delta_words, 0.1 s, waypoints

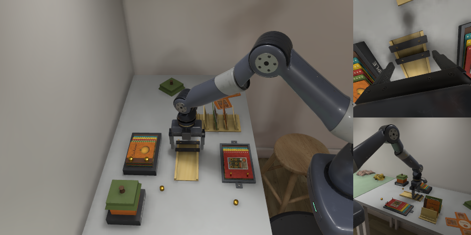R 3 830 773, 0 100 0, 100 0 -7, 105. Base. Camera 869, -3 66 75, 100 5 0

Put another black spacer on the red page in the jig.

R down 13 tipaway 0 B500500500
